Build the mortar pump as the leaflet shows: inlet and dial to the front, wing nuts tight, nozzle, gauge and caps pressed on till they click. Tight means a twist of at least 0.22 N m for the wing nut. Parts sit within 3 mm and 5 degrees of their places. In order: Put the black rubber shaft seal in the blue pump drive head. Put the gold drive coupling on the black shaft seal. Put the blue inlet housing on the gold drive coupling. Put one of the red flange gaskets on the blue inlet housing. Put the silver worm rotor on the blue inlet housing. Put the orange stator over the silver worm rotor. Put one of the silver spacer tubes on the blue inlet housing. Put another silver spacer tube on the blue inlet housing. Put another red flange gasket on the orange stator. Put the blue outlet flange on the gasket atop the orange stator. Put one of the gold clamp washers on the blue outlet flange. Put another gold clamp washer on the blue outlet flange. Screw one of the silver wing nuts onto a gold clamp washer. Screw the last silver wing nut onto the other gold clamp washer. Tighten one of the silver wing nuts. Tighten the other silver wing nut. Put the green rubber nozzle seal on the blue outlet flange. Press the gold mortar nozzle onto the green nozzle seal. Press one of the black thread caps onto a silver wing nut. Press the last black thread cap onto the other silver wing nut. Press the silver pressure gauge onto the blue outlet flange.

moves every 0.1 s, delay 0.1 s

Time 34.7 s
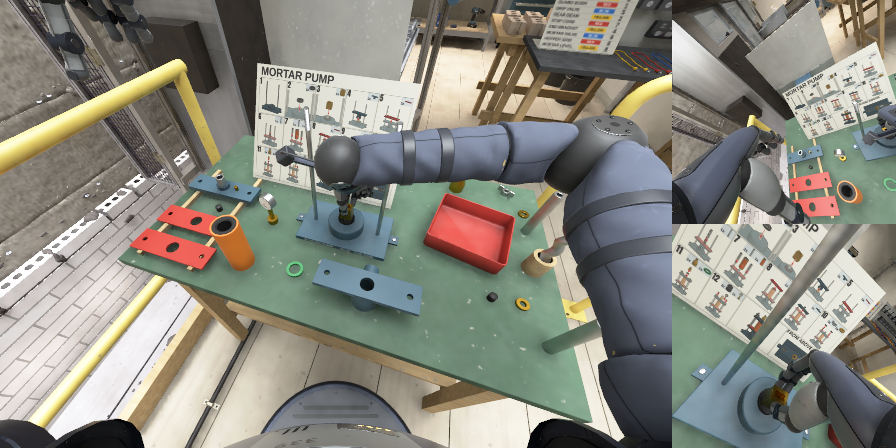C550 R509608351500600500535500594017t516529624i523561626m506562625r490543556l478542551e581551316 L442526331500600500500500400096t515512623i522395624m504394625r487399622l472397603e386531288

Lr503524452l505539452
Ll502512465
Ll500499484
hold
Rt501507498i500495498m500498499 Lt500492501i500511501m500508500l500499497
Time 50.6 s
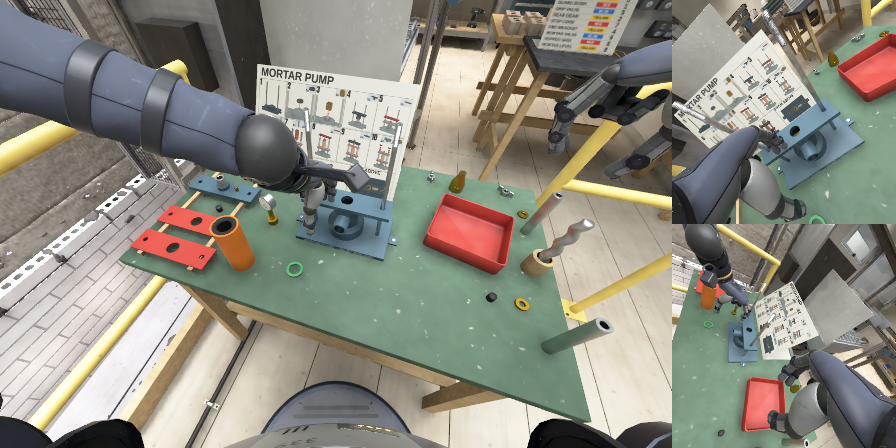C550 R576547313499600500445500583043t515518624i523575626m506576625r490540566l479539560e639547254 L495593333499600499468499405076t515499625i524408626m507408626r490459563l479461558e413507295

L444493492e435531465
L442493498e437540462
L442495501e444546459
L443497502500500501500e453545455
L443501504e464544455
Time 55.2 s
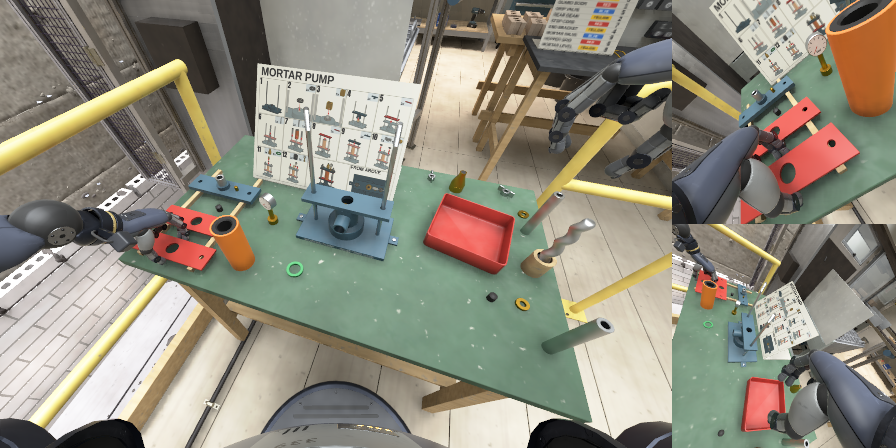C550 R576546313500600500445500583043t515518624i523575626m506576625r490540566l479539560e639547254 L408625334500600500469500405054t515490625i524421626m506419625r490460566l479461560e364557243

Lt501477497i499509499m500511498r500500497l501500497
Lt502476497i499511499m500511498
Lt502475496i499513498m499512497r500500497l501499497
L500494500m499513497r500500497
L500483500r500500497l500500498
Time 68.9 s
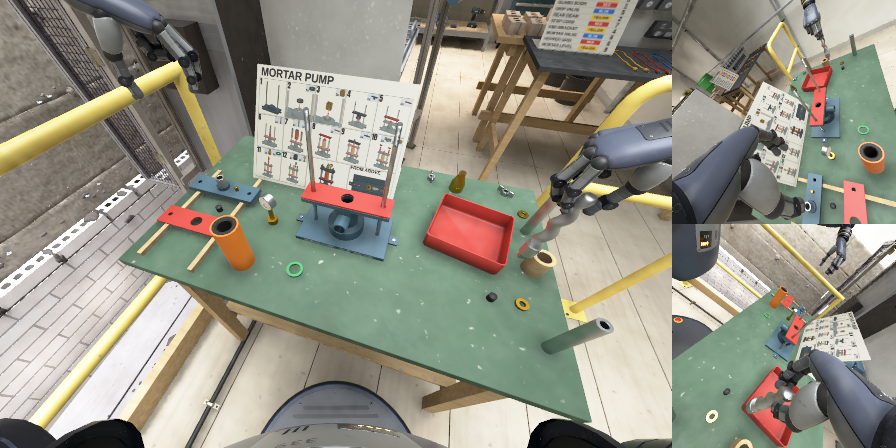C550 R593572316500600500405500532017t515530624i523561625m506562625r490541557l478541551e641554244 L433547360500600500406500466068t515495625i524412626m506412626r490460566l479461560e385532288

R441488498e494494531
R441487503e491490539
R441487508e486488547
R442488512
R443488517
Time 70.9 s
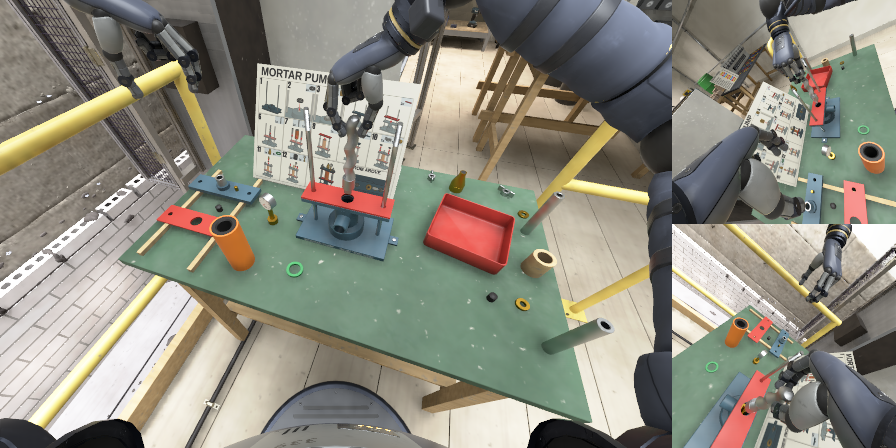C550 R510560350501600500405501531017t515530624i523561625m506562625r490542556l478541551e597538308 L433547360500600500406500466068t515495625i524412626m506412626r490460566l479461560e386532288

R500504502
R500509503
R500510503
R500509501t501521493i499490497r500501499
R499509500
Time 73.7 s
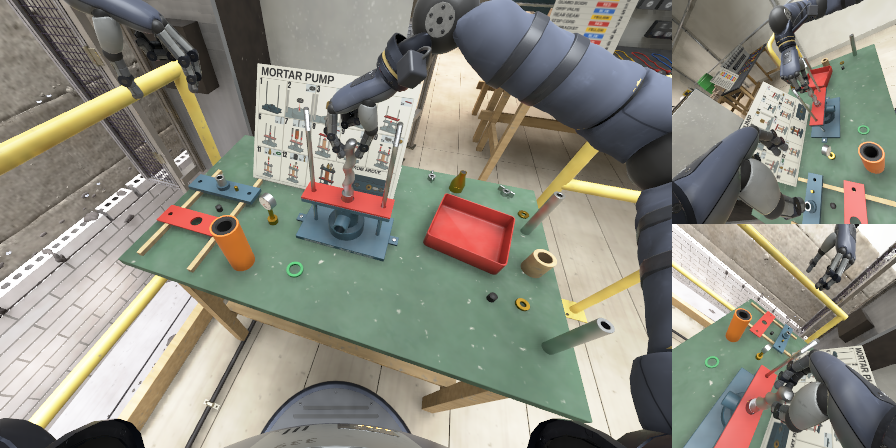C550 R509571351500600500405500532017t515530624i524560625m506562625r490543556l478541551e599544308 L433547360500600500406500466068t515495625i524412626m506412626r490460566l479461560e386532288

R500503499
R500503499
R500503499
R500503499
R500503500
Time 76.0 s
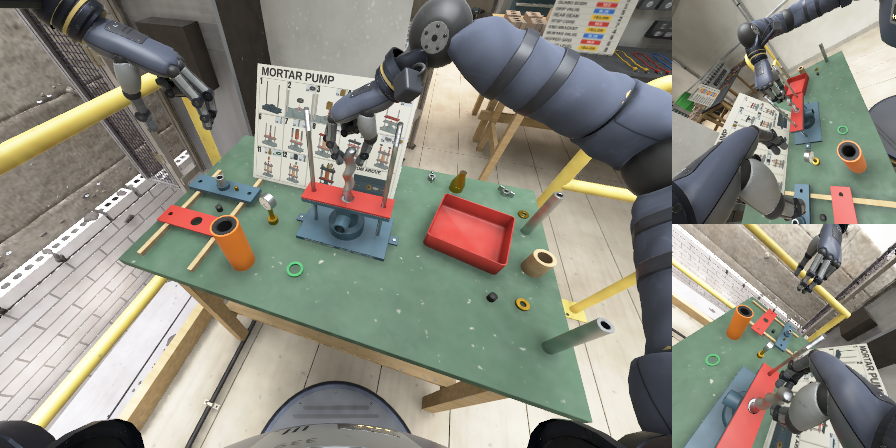C550 R509574351501600500405501532022t515527625i523563625m506565626r490543556l478541551e599547308 L438559350500600500401500487073t515497625i524409626m506409626r490460566l479461560e381537285

R500461500t500493500i500510500m500508500r500497503l500499504e494481500 L515538468500518500500e491516492
R500451500r500498506l500499503e490476500 L515537469499518499500e493514494
R500452499r500499504l501499505e490476499 L515535471499517499500
R503460498e493480498 L513532473500516500500
R514475492500503500500r500500502l501499504 L510524480500512500500
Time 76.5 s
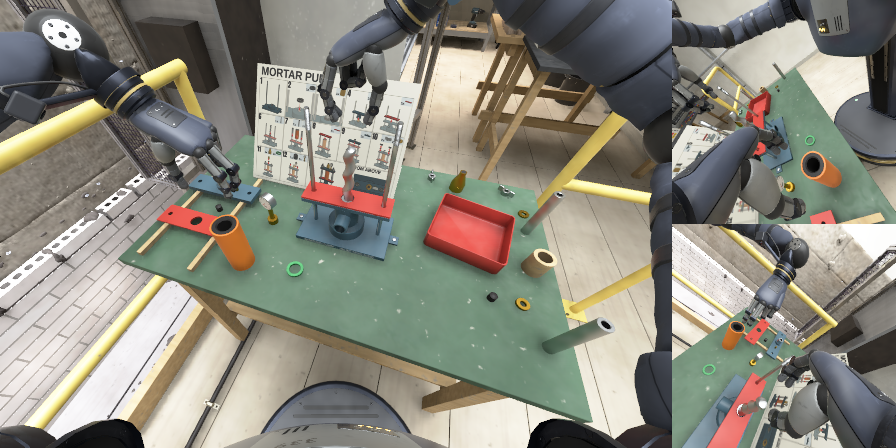C550 R509552351500600500405500532039t515520624i523574625m506574626r490540562l478539557e596536308 L447580333500600500402500521073t515497625i524409626m506409626r490460566l479461560e377545281

R526489486500507500500r500500502l500500502 L507516486499508500500
R539497479500511500500r500500502 L505508493499504500500
R548497473500514500500r500500502
R552497471500514500500r500500502e546503462
R552498471499514500500r500500502e543504459 L500499499
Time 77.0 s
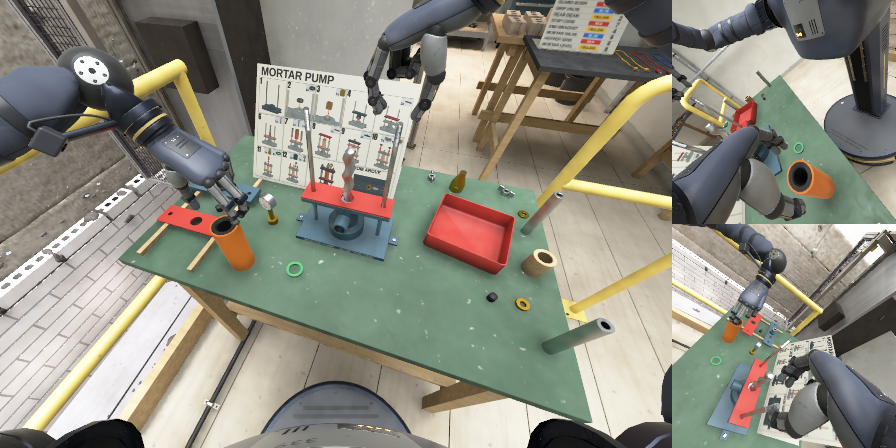C550 R528547340500600501413500549039t515520624i523574625m506574626r490540565l478539559e610534298 L449586328500600499405500531073t515497625i524409626m506409626r490460566l479461560e376548280

R551500471499515500500e539507457
R552500471500515500500
R552500471500514500500
R552500471499514500500
R549500472499514500500
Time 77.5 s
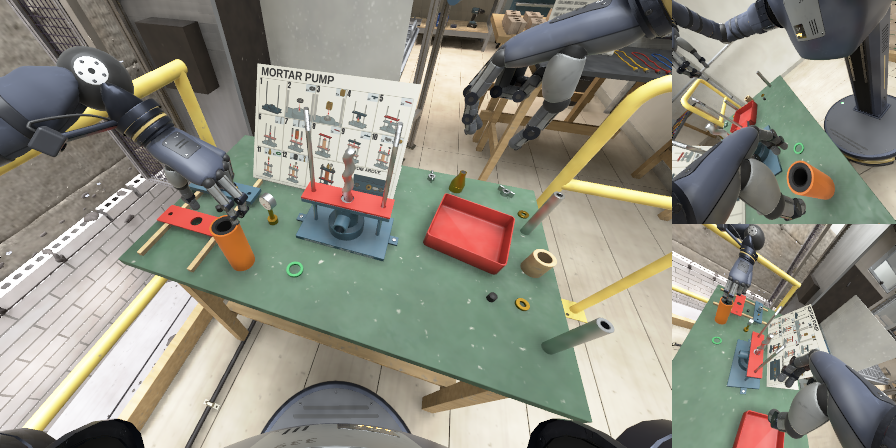C550 R557547324499600501430499571039t515520625i523574625m506574626r490540566l478539559e631539273 L449586328500600499405500531073t515497625i524409626m506409626r490460566l479461560e376548280

R545500475499512499500
R534500481499509499500
R522500488499506500500
R510500495
R503500499500501499500
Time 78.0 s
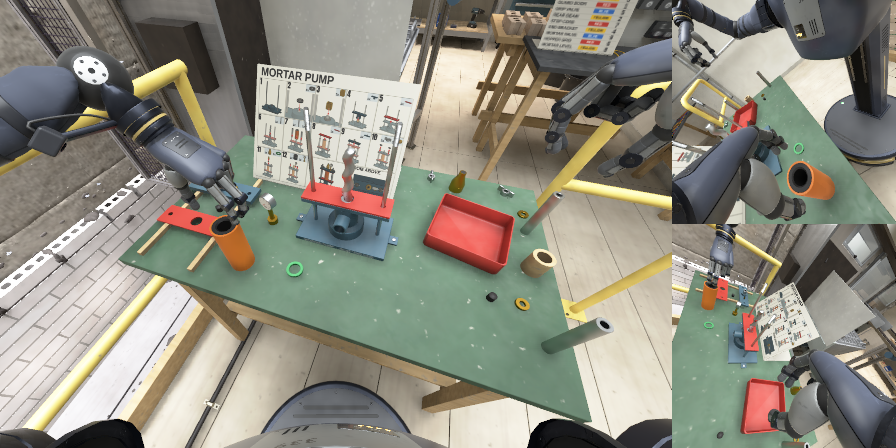C550 R576547313499600500444499583039t515520625i523574625m506574626r490540566l478539559e639546253 L449586328500600499405500531073t515497625i524409626m506409626r490460566l479461560e376548280

hold
hold
L500510500501501500500
L500521500
L499524499
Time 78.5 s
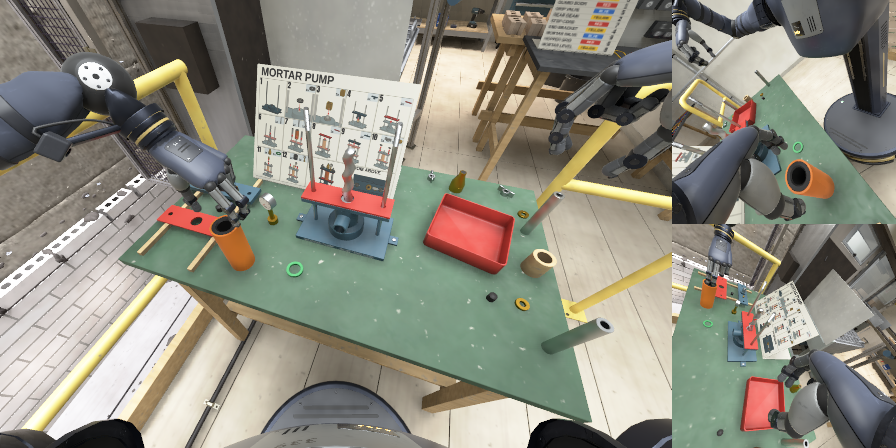C550 R576547313500600500444500583039t515520625i523574625m506574626r490540566l478539559e639546253 L449587328500600500405500531073t515497625i524409626m506409626r490460566l479461560e376548280

L499521500
L500517500
L500512500
L500506500
hold
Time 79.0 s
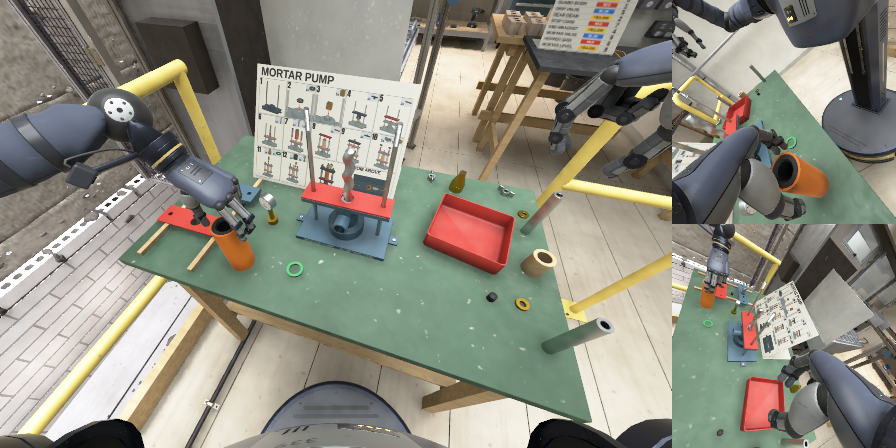C550 R576547313500600500444500583039t515520625i523574625m506574626r490540566l478539559e639546253 L449598328500600500405500531073t515497625i524409626m506409626r490460566l479461560e376552280

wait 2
Lt500496500i500503500m500505500
hold
Li500503500m500505500
Lt500497500i500503500m500505500
Lt500497500i500503500m500505500
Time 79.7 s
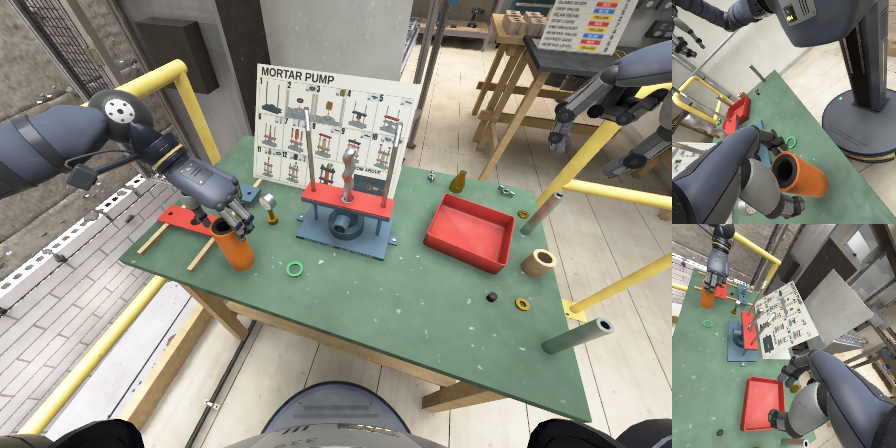C550 R576547313500600500444500583039t515520625i523574625m506574626r490540566l478539559e639546253 L449598328500600500405500531066t515494625i524412626m506414626r490460566l479461560e376553280

Lt500497500i500503500m500505500
Lt500497500i500503500m500505500
Lt499496500i500503500m500505500
Li500504500m500506500
Lt500496500i500504500m500500499
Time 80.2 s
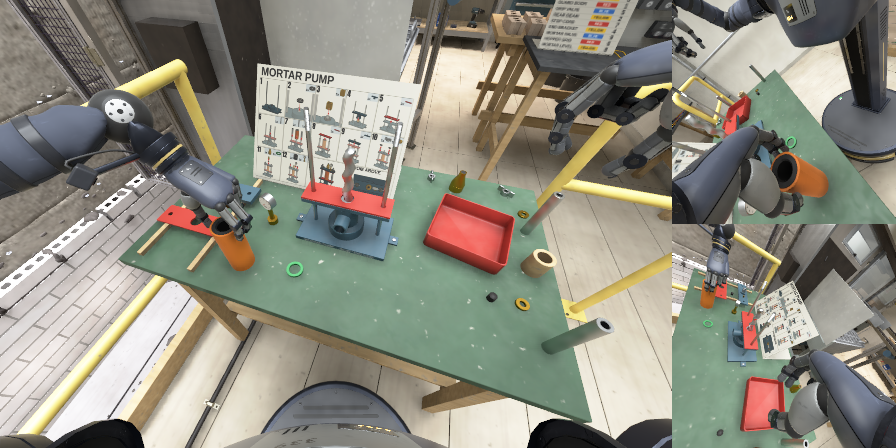C550 R576547313500600500444500583039t515520625i523574625m506574626r490540566l478539559e639546253 L449598328500600500405500531056t515490625i524416626m506421626r490460566l479461560e376553280

Lt500496500i500504500
Lt500496500i500505500
Lt500501500i500506500
Lt500496499i500503499m500502500
Lt501485498i499507499m500507499r500500498l500500498
Lt502475495i499511498m500511498r500500497
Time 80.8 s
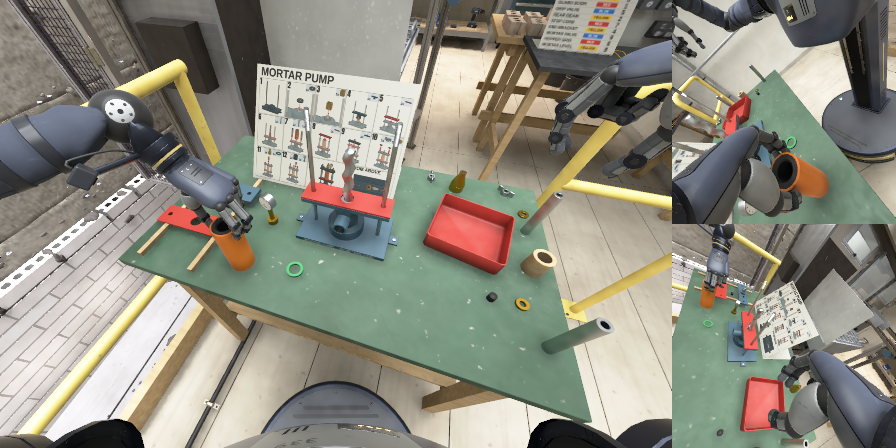C550 R576547313500600500444500583039t515520625i523574625m506574626r490540566l478539559e639546253 L449598328500600500405500531050t515487625i524423626m506421625r490460566l479461560e375553280

Lt502474494i498513497m500512497r500500497l501500497
Lt502473494i498515497m499513497r500500497
Lr500500497l501499498
Lr500500497l500500498
Lr500500497l500500498
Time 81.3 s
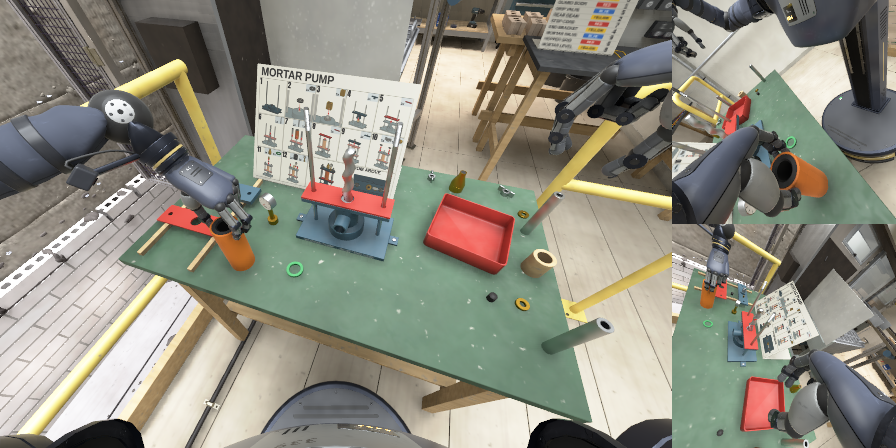C550 R576547313500600500444500583039t515520625i523574625m506574626r490540566l478539559e639546253 L449598328500600500405500531046t515484624i524423625m506423625r490460561l479460556e376553280

hold
Lr500499497l500499498
hold
L500494500
L500485500t501474494r499499499l500499498
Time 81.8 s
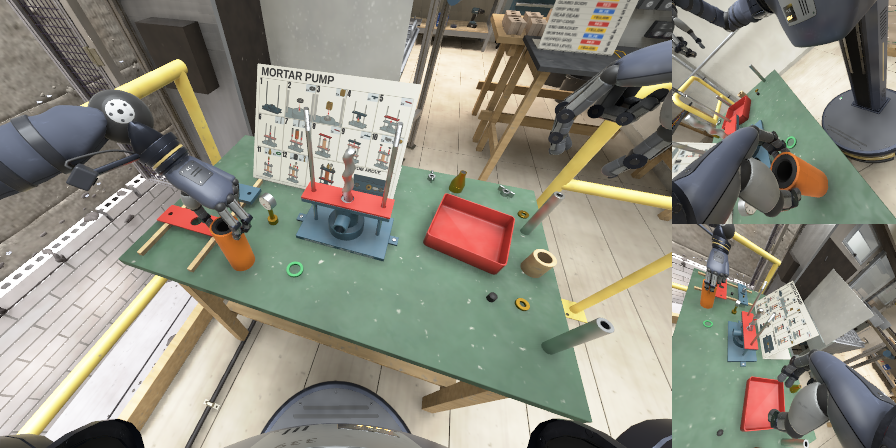C550 R576547313500600500444500583039t515520625i523574625m506574626r490540566l478539559e639546253 L449598328500600500405500531046t515484624i524423625m506423625r490459557l479459553e376553280

L507475499501498499500
R500499499 L518469497501495499500e504485504
L529466494500493500500t502473494r500498499
L537464493499490500500
L541462494500489500500
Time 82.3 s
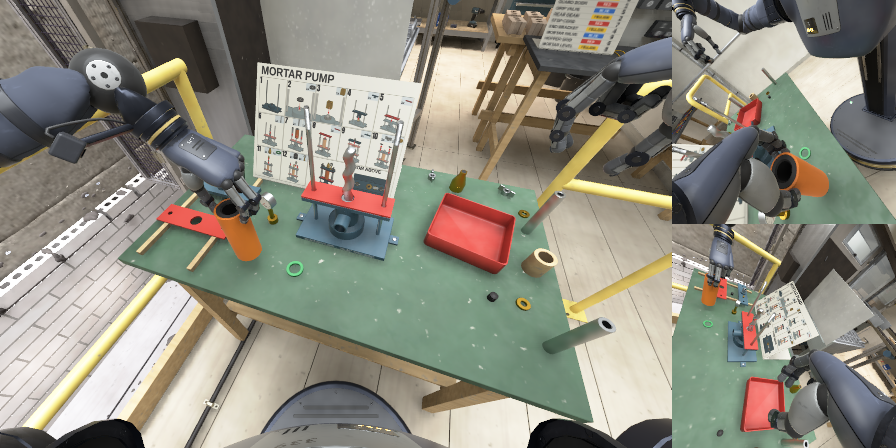C550 R576546313500600500444500583039t515520625i523574625m506574626r490540566l478539559e639546253 L458584326500600500403500523046t515484624i524423625m506423625r490458556l478459551e377547282

L542462495500489500500
L542461497500488499500e519475517
L542461499500488499500e522471516
L541461503500489499500e526470517
L540462507500489500500e529471516
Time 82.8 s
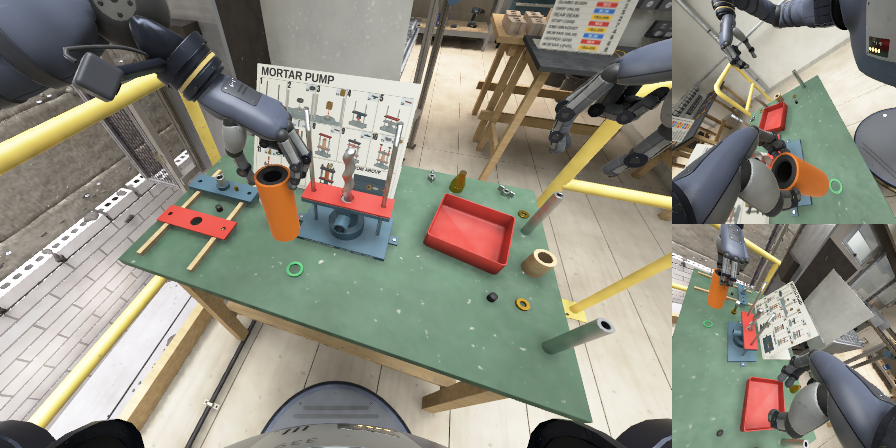C550 R576547313500600500444500583039t515520625i523574625m506574626r490540566l478539559e639546253 L481564325500600500400500501046t515484624i524423625m505423625r490457556l478459551e387534291

L539462512500489500500e532471515
L536461518500489499500e534472513
L532461524501491499500e535476512
L526464529501493500500e536480511
L521469532e536485511
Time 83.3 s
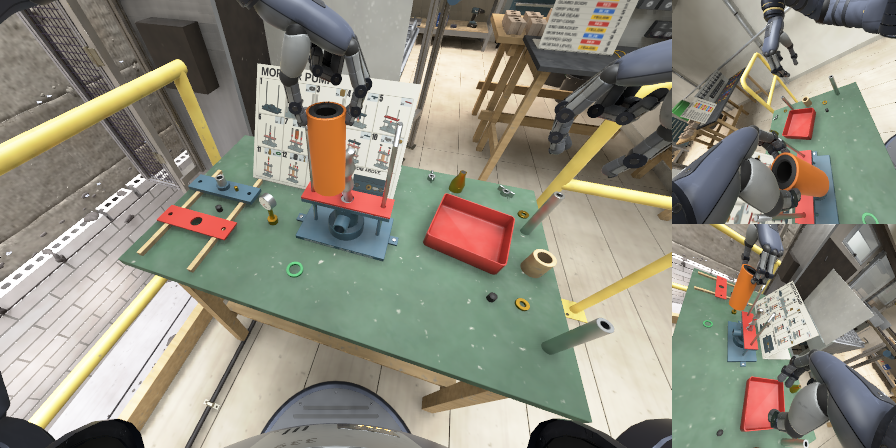C550 R576547313500600500444500583039t515520625i523574625m506574626r490540566l478539559e639546253 L501543335500600500402500482046t515484624i524423625m505423625r490457556l478459551e406519299

L517475533e534491511
L512483529501499500500e528495509
L508489522e521498506
L504493513e513500504
L501496505e505500501
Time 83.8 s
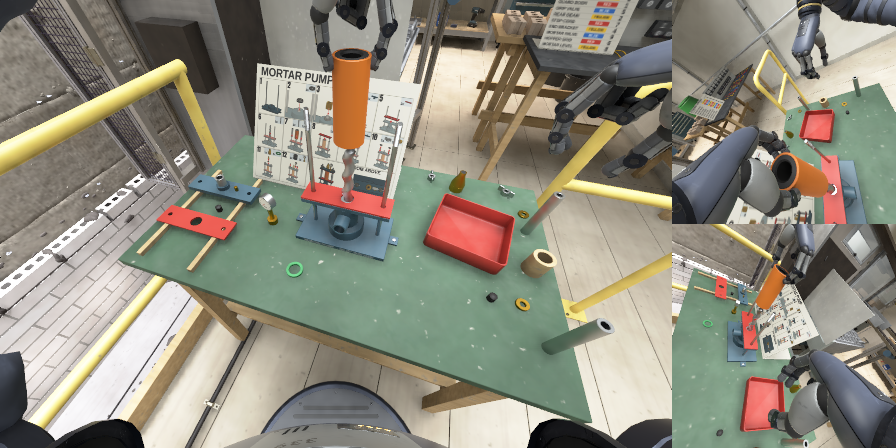C550 R576547313500600500444500583039t515520625i523574625m506574626r490540566l478539559e639546253 L508534350500600500402500480046t515484624i524423625m505423625r490457556l478459551e423514305

Le500499499
hold
hold
hold
L501507499
L502515499501500501500
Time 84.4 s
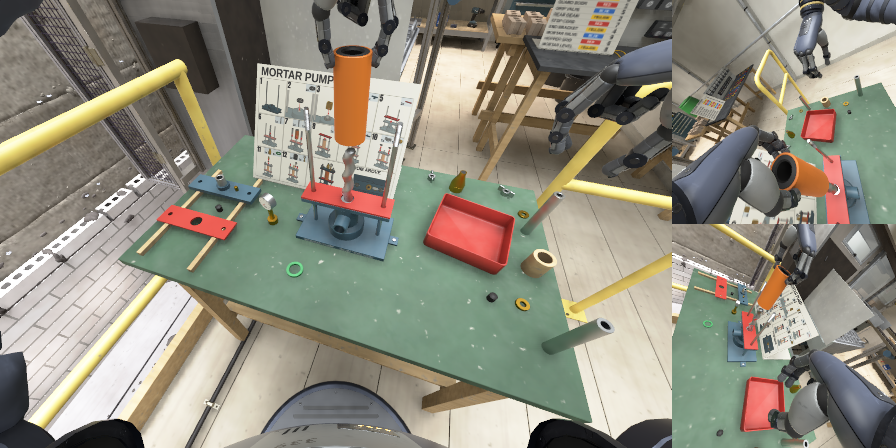C550 R576547313500600500444500583039t515520625i523574625m506574626r490540566l478539559e639546253 L508534350500600501402500480046t515484624i524423625m505423625r490457556l478459551e425514305

L501514499
L500508499
L500506499
L500506499t501473494i499514498m501513496
L500503499
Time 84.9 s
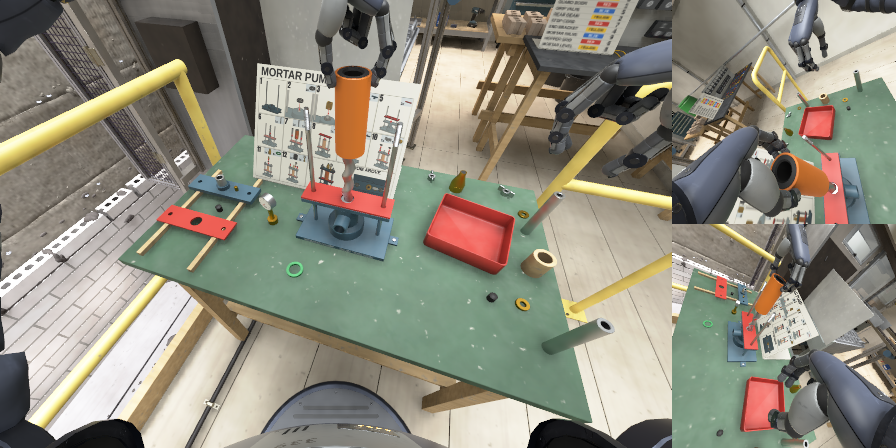C550 R576547313500600500444500583039t515520625i523574625m506574626r490540566l478539559e639546253 L509540350499600501402500480046t515484624i524423625m505423625r490457556l478459551e423517306

hold
hold
hold
hold
hold
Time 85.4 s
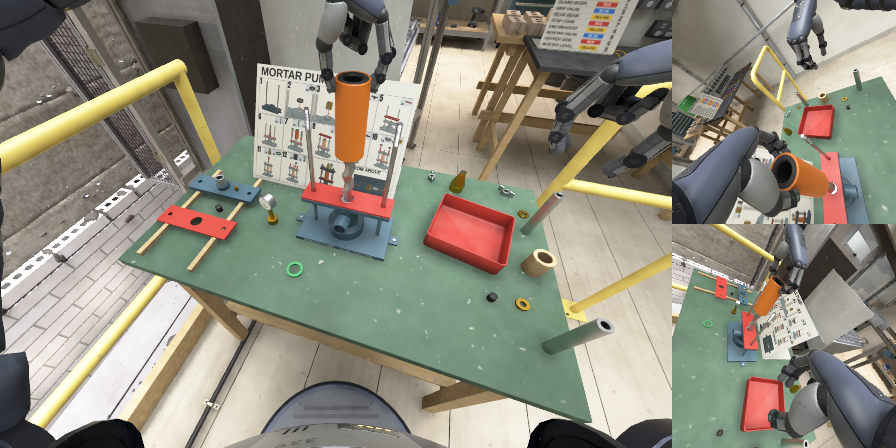C550 R576547313500600500444500583039t515520625i523574625m506574626r490540566l478539559e639546253 L509542350499600501402499480046t514484624i524424626m507423625r490457556l478459551e422518307

Lt503473494
L500497498
hold
L499498499
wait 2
L500504500t504473494e499499499
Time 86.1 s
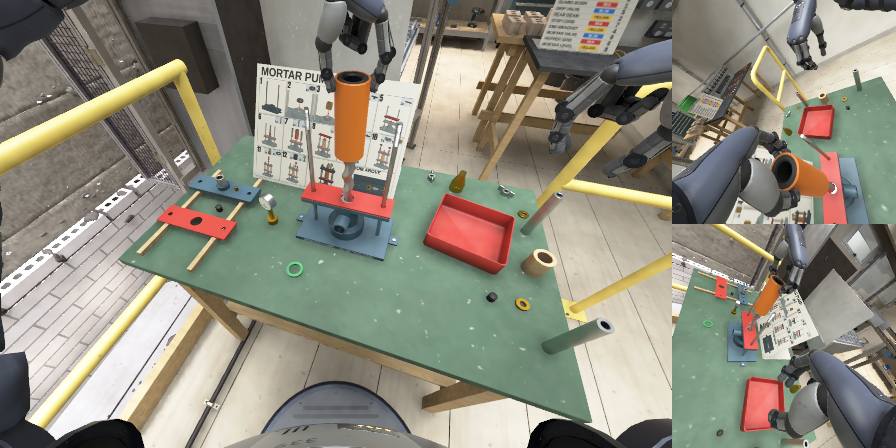C550 R576547313500600500444500583039t515520625i523574625m506574626r490540566l478539559e639546253 L509542350499600501402500480046t514484624i524424626m507423625r490457556l478459551e422518306

L500513500e496503500
L500519500e494508502
L500522500e493510502
L500523499e494510502
L500522499e494510502
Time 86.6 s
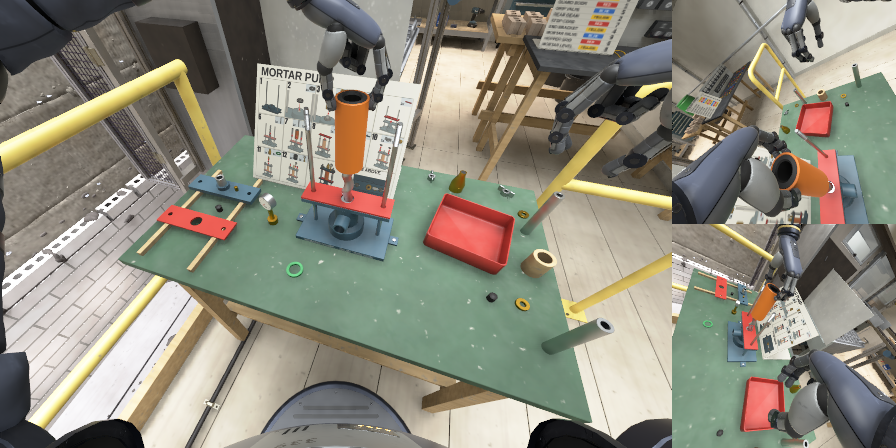C550 R576547313500600500444500583039t515520625i523574625m506574626r490540566l478539559e639546253 L509550350499600501402500480046t515484624i524424626m507423625r490457556l478459551e420521307

L500521500e494509502
L499522500e495509502
L500522499e495510502
L500522499e496510502
L500518499e496507501
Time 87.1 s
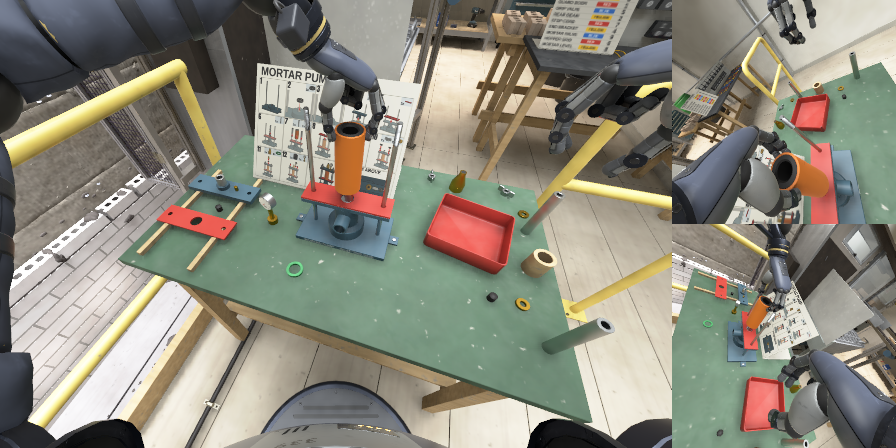C550 R576547313500600500444500583039t515520625i523574625m506574626r490540566l478539559e639546253 L509563350499600501402499480046t515484624i524424626m507423625r490457556l478459551e417526309

L500514499e497506501
L500507499e499503501
L500502500e499501500
hold
hold
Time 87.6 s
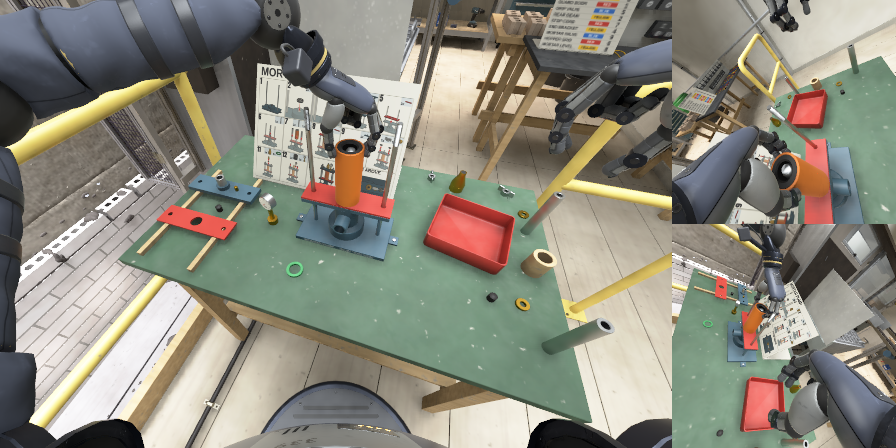C550 R576547313500600500444500583039t515520625i523574625m506574626r490540566l478539559e639546253 L509571350499600501402500480046t515484624i524424626m507423625r490457556l478459551e416529309

R501501499500499500500t500501500i500499500m500499500 Lt502474494i498513497
R505508493500494500500 L500500499t501487498i499506499m500506498
R510516486500489500500 L500499499t500501500i500499500m500499500
R516525479500483500500 Lt500502500i500498500m500498500
R521532473500478500500 L500497500t500503500i500497500m500497500
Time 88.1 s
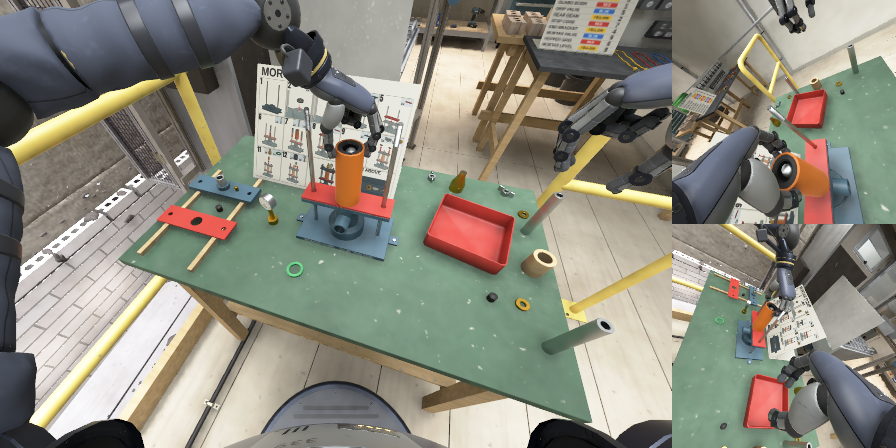C550 R578551310500600500437500578038t515520625i523573625m506573626r490540566l478539559e640549247 L509571350499600501402500480048t515485624i525423626m507422625r490457556l478459551e416529309

R523536470499476500500 L500489500t500503500i500497500m500497500
R523537469499475500500e497518455 L498480500t500508500i500492500m500492500r500502502l500501501
R524537469500474500500e495517460 L491477501t500510500i500489500m500490500r500501504l500501503
R524536469500474500500e494516464 L482477502500499500500i499491500r500503505l501503504
R522535471500475500500 L469475504499498500500i499496500r500501506l501501505e483492489
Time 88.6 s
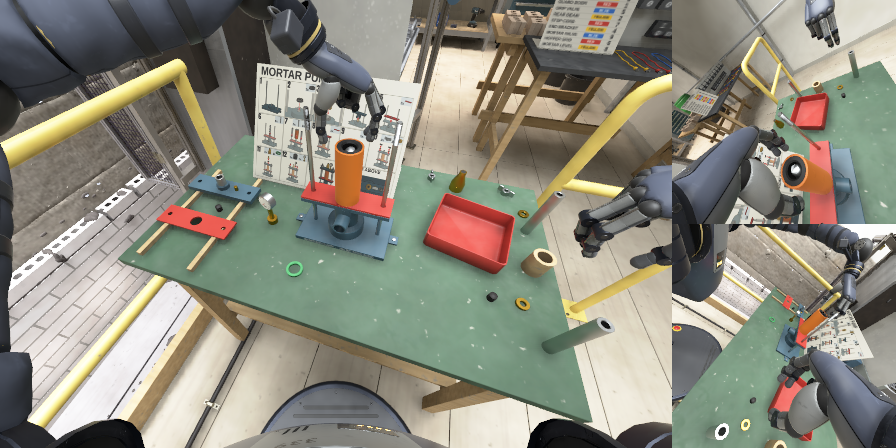C550 R590570294500600500409500542038t515520625i523573625m506573626r490540566l478539559e640559223 L507563351499600502402500480065t515494625i525413626m507413625r490458558l478459552e416527308

R519532473500477500500 L458474505499498500500r500500504e477493486
R515524479500483500500 L453474505500498500500r500499503l500500502e475496484
R510516486499488499500 L451477505500497500500r500500502l500500502e476498484
R505508494499494499500 L451482506499497500500t500499500r500500502e477501485
R502503499 L450488507499498500500l500500502e478503486
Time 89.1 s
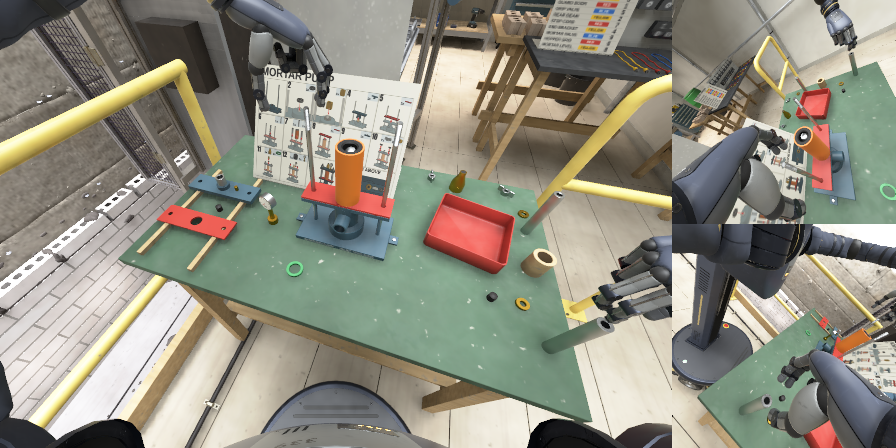C550 R600585281499600500400499507038t515520625i523573625m506573626r490540566l478539559e637563211 L485549353500600501403500475073t515498624i524409626m507409625r490459564l478461558e404524301

L447494507500497500500r500500501e477506485
R500499500500500500500 L445497507500497500500e478508485
L444500507499497500500e480508485
L445501507499497500500
L448501506500497501500
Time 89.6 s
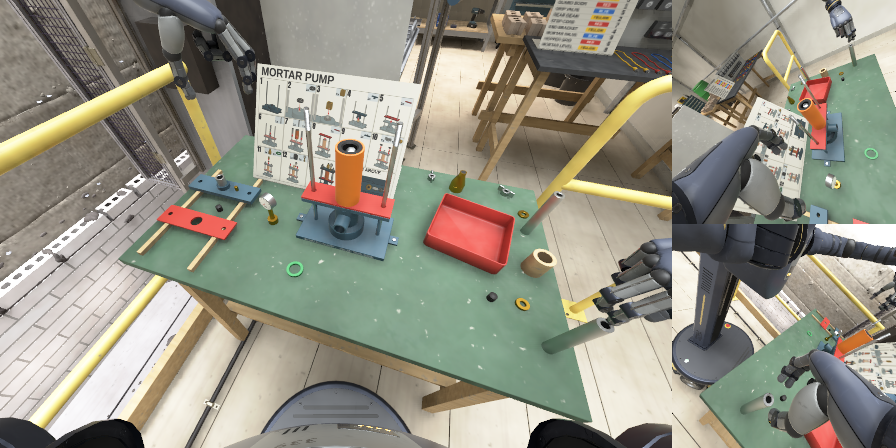C550 R600586281500600500400500505038t515520625i523573625m506573626r490540566l478539559e637563210 L453546358501600500405501470073t515497624i524409626m507409625r490459566l478461560e391528292

L453501506500498501500
L465501504499498500500
L477501503
L489500501
hold
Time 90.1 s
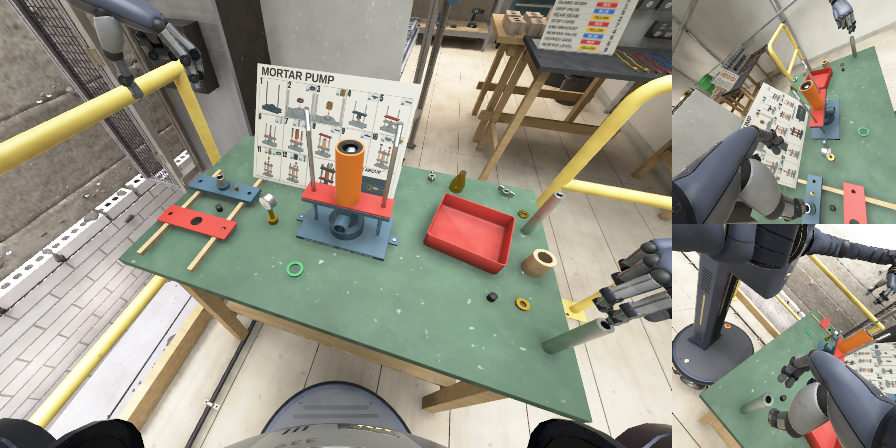C550 R601586281500600500400500505038t515520625i523573625m506573626r490540566l478539559e637563210 L434547360501600500406501466073t515497624i524409626m507409625r490459566l478461560e386532288

hold
hold
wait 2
L500501501
hold
hold
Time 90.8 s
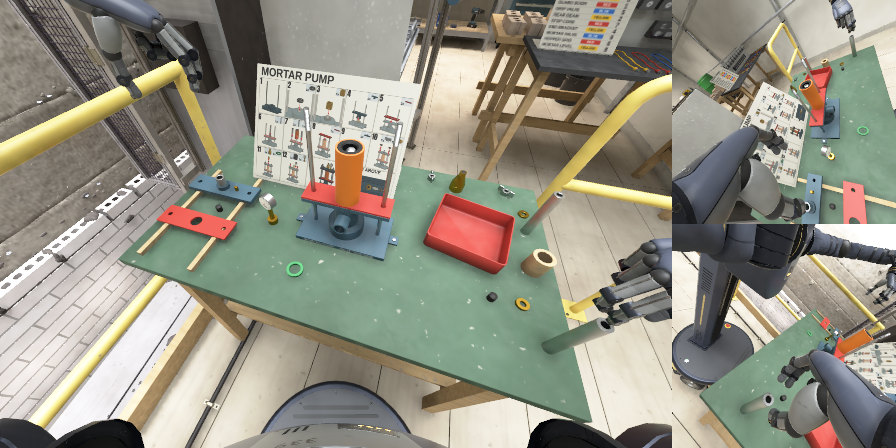C550 R600586281500600500400500505038t515520625i523573625m506573626r490540566l478539559e637563210 L433547360500600499406500466073t515497624i524409626m507409625r490459566l478461560e386532288

hold
R499511500
R499521500
R500523500
R500521500
R500517499501500499500
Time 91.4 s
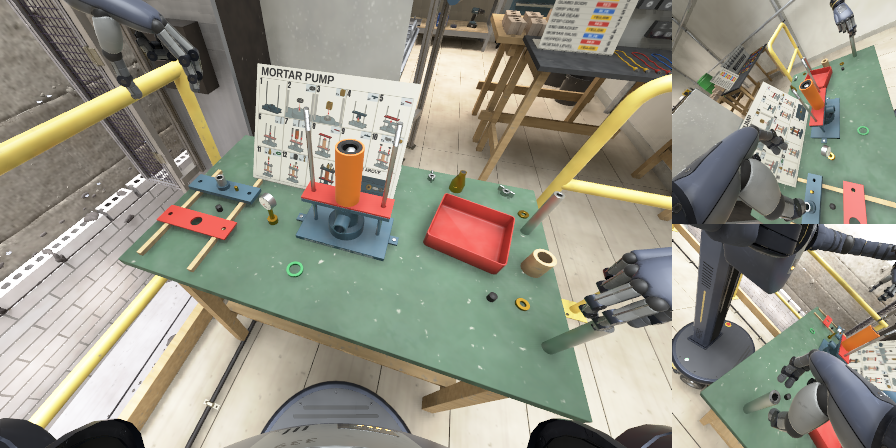C550 R600593281500600500400500505038t515520625i523573625m506573626r490540566l478539559e636563208 L433547360501600500406500466073t515497624i524409626m507409625r490459566l478461560e386532288

R500512499
R500506500 L500500500
hold
hold
hold
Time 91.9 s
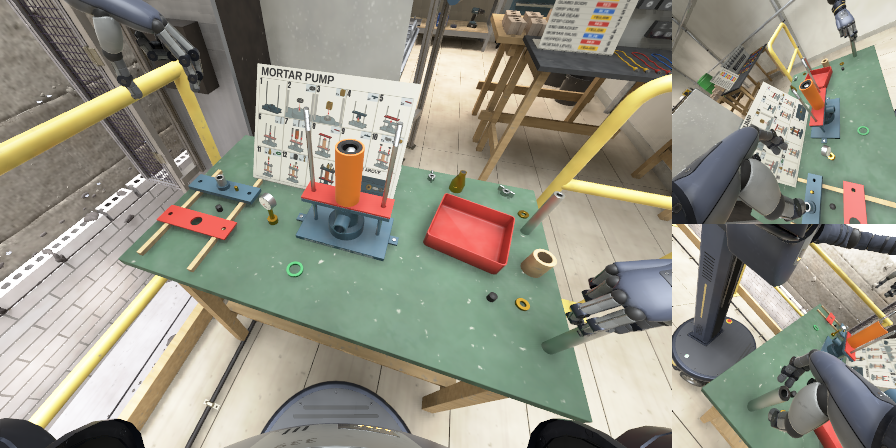C550 R600599281500600500400500505038t515520625i523573625m506573626r490540566l478539559e635562207 L433547360501600500406500466073t515497624i524409626m507409625r490459566l478461560e386532288

Rt500504500i500496500m500495500
Rt500505500i500495500m500494500
Rt500505500i500495500m500494500
Rt500505500i500495500m500494500
Rt500505500i501495500m500494500
Rt500505500i500495500m500494500
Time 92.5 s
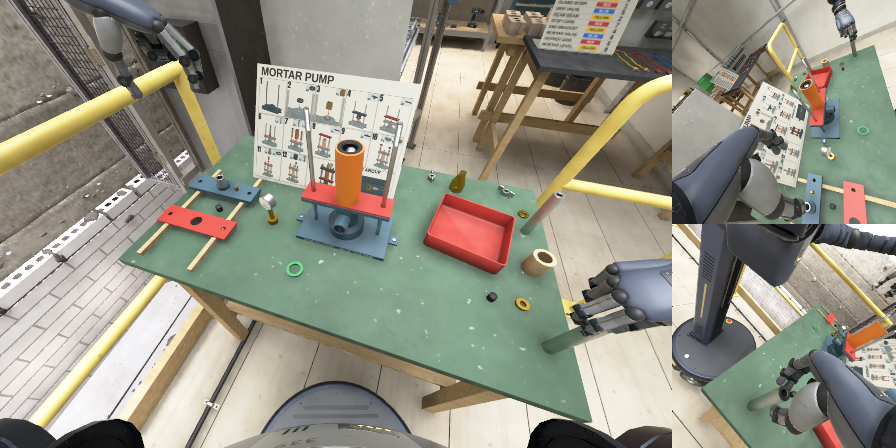C550 R600599281500600500400500505025t515526625i523567625m506565626r490540566l478539559e635562207 L433547360501600499406500466073t515497624i524409626m507409625r490459566l478461560e386532288

Rt500505500i500495500m500494500
Rt500502500i500495500m500499499
Rt500502499i500499500m500498499
Rt501510497i499496499m500495498r500500499l501500499
Rt501518494i499493497m500491496r500500497l501500497
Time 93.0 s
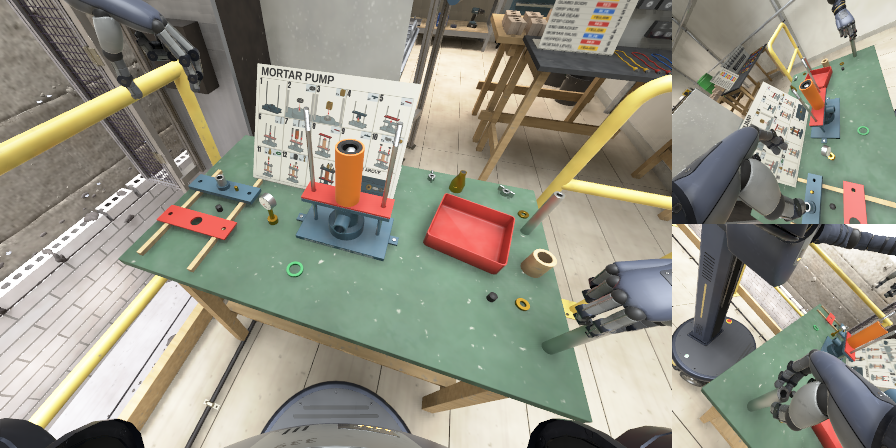C550 R600599281500600500400500505017t515529625i524562626m506561626r490540566l478539559e635562207 L433547360501600500406500466073t515497624i524409626m507409625r490459566l478461560e386532288

Rt501516495m500492497
Ri499492497r500500497l501500497
R500498500r500500497
R499488500t501516496r500500497l500500498e501502503
R497478502500501500500r500500497l500500498e503503508 Le500496498
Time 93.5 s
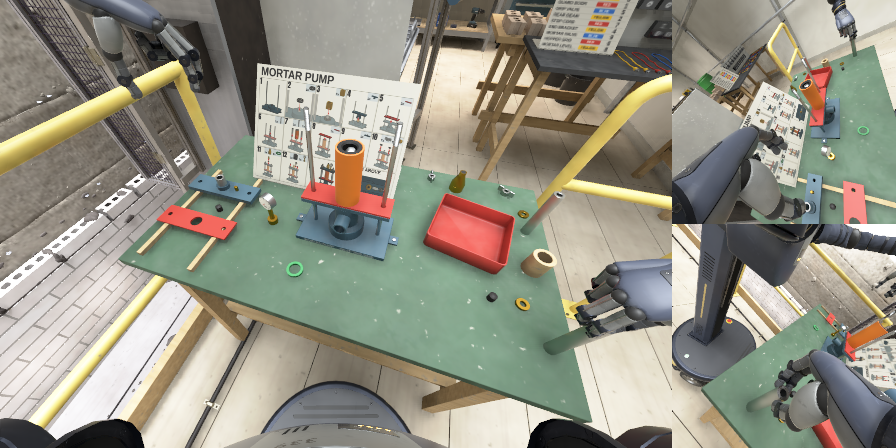C550 R600599281500600500400500505014t515532624i524562625m506559625r490540562l479539556e635562207 L433547360501600500406500466073t515497624i524409626m507409625r490459566l478461560e386532288

R488473511500504500500
R478471520499507500500t501517494i498491497m499492496r500501497l500501498
R469467527499509500500t502519494i498490497m499491496
R465464531500511500500t502521492i498489496m499490495l500501498
R464462531501512500500r499501499
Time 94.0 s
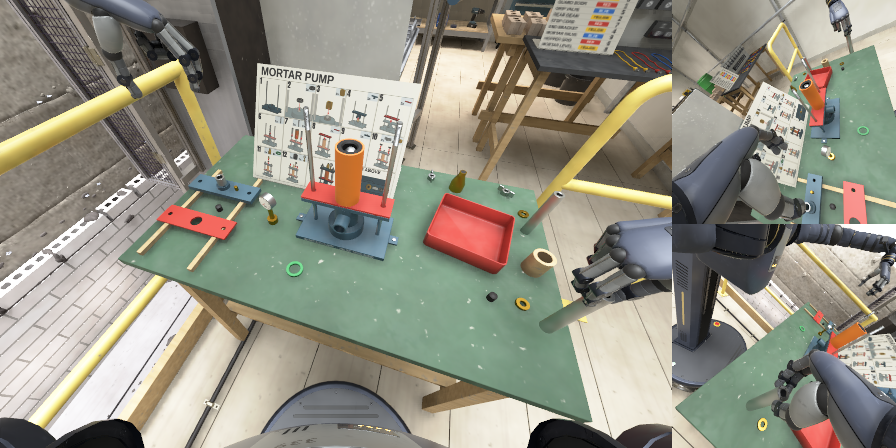C550 R591583289501600499401501515013t515532624i524562625m506559625r491541558l479540552e639560219 L433547360500600500406500466073t515497624i524409626m507409625r490459566l478461560e386530288

R464462531500512501500i498488496l500501499
R464463531500511501500r500501499
R464463532500511501500
R464462531501512500500e491476552
R464462531501512500500t502519493i497488496r499501499e486472550
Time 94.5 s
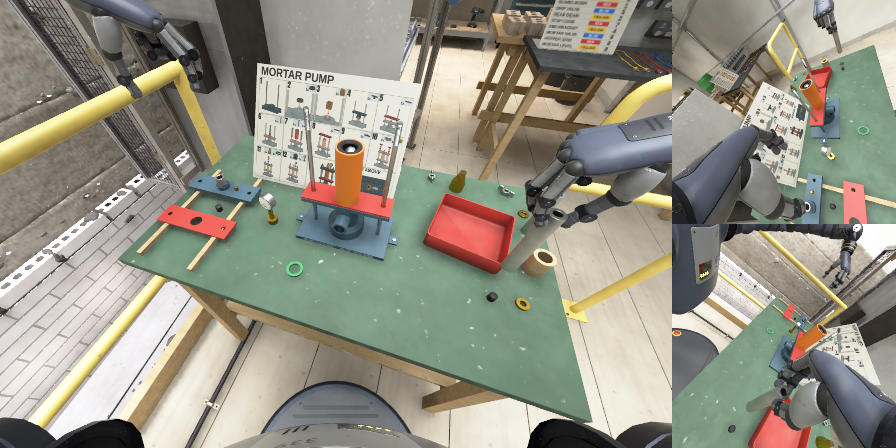C550 R572563306500600499407500536012t516533624i525562625m505559625r490542556l478541551e640550248 L433547360500600500406500466073t515497624i524409626m507409625r490459566l478461560e386530288

R464463531500511500500e481469548
R464463531500511500500
R464463532501512501500
R464463531501512501500
R464462531501511500500
